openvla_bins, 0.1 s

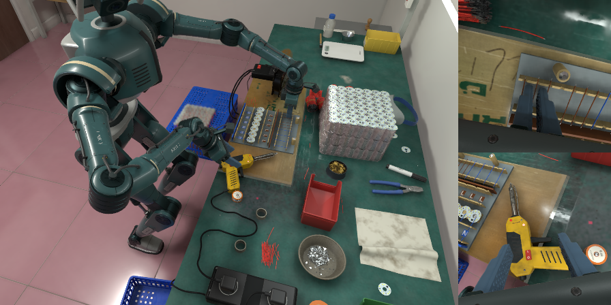R 15 14 1033, 59 39 71, 31 70 -64, 62. L 253 -161 1302, 0 68 73, -26 71 -66, 7. Base. Camera 868, 1 -68 -73

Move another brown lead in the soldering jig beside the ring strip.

128 128 128 128 128 128 145 128 128 128 128 128 128 9 128 128 128
